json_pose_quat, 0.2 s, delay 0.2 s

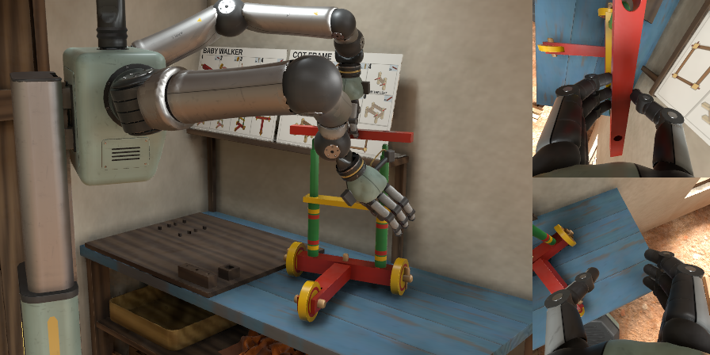R 606 -266 302, 64 -2 -77, 6 -100 7, 65, tips 0 -42 145, 23 41 147, 0 41 147, -23 41 147. L 690 89 445, 11 11 -99, 72 67 16, 23, tips 0 21 144, 23 -20 147, 0 -20 146, -23 -20 146. Base. Camera -179 -1492 731, 36 91 -23, 93 -37 0
{"right": {"position": [0.606, -0.266, 0.302], "rotation": [0.024, 0.939, 0.042, 0.340], "gripper": 0.065, "thumb": [0.000, -0.042, 0.145], "index": [0.023, 0.041, 0.147], "middle": [0.000, 0.041, 0.147], "ring": [-0.023, 0.041, 0.147]}, "left": {"position": [0.690, 0.089, 0.445], "rotation": [0.027, 0.397, 0.914, 0.075], "gripper": 0.023, "thumb": [0.000, 0.021, 0.144], "index": [0.023, -0.020, 0.147], "middle": [0.000, -0.020, 0.146], "ring": [-0.023, -0.020, 0.146]}, "base": [0.000, 0.000, 0.000]}

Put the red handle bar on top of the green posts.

{"right": {"position": [0.605, -0.266, 0.302], "gripper": 0.066, "thumb": [0.000, -0.043, 0.145], "ring": [-0.023, 0.040, 0.147]}, "left": {"position": [0.690, 0.089, 0.435], "rotation": [0.031, 0.397, 0.913, 0.083], "gripper": 0.009, "thumb": [0.000, 0.001, 0.136], "index": [0.023, -0.006, 0.142], "middle": [0.000, -0.007, 0.142], "ring": [-0.023, -0.007, 0.142]}}
